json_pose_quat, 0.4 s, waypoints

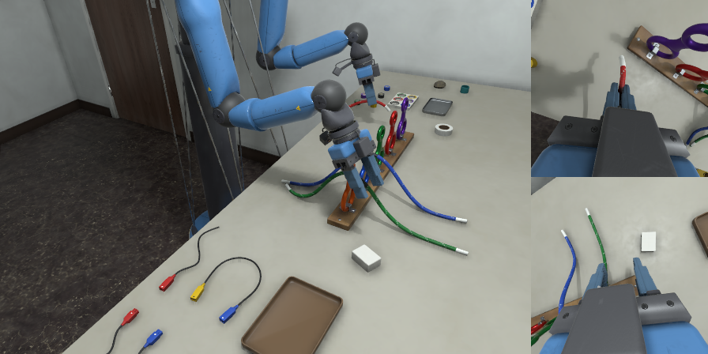R 572 -260 892, 51 -7 -86, -25 -96 -7, 49. L 383 254 862, 33 -1 -95, 36 -92 13, 8. Base. Camera 813 -991 1442, -48 67 -56, 83 55 -6
{"right": {"position": [0.572, -0.260, 0.892], "rotation": [0.001, -0.955, 0.133, -0.266], "gripper": 0.049}, "left": {"position": [0.383, 0.254, 0.862], "rotation": [0.037, 0.967, 0.192, 0.161], "gripper": 0.008}, "base": [0.000, 0.000, 0.000]}

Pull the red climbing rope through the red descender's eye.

{"right": {"position": [0.537, -0.137, 0.941], "rotation": [0.088, -0.970, 0.081, -0.212], "gripper": 0.043}, "left": {"position": [0.397, 0.159, 0.881], "rotation": [0.170, 0.933, 0.131, 0.290], "gripper": 0.000}}
